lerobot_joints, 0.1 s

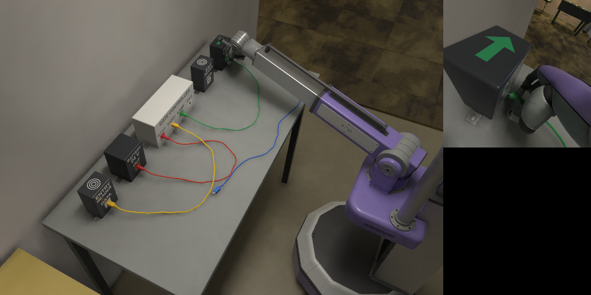R joints 11 101 284 -26 -76 79, 875 -229 33, 30 12 -94, 13 -99 -8, 0, tips 19 37 104, 19 57 104, 7 33 70, -8 29 64, -17 31 56. Torso joints 426. Base. Camera 172 1094 1156, 32 -57 -76, -87 -49 0
{"j1.pos": 11.2, "j2.pos": 101.4, "j3.pos": 283.8, "j4.pos": -26.0, "j5.pos": -75.8, "j6.pos": 78.9, "grip.pos": 0, "thumb_x.pos": 18.9, "thumb_y.pos": 36.9, "thumb_z.pos": 104.0, "index_x.pos": 19.0, "index_y.pos": 57.1, "index_z.pos": 103.7, "middle_x.pos": 6.9, "middle_y.pos": 32.5, "middle_z.pos": 69.7, "ring_x.pos": -8.2, "ring_y.pos": 28.8, "ring_z.pos": 63.7, "little_x.pos": -17.3, "little_y.pos": 31.0, "little_z.pos": 56.3, "t1.pos": 426.4, "forward.pos": 0.0, "left.pos": 0.0, "turn_left.pos": 0.0}

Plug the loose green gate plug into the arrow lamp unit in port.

{"j1.pos": 11.1, "j2.pos": 101.2, "j3.pos": 290.5, "j4.pos": -26.1, "j5.pos": -75.7, "j6.pos": 79.1, "grip.pos": 0, "thumb_x.pos": 19.9, "thumb_y.pos": 52.5, "thumb_z.pos": 93.0, "index_x.pos": 22.0, "index_y.pos": 42.1, "index_z.pos": 93.7, "middle_x.pos": 6.9, "middle_y.pos": 32.5, "middle_z.pos": 70.6, "ring_x.pos": -8.1, "ring_y.pos": 28.5, "ring_z.pos": 62.9, "little_x.pos": -16.3, "little_y.pos": 31.0, "little_z.pos": 57.7, "t1.pos": 426.4, "forward.pos": -0.1, "left.pos": -0.2, "turn_left.pos": 0.0}
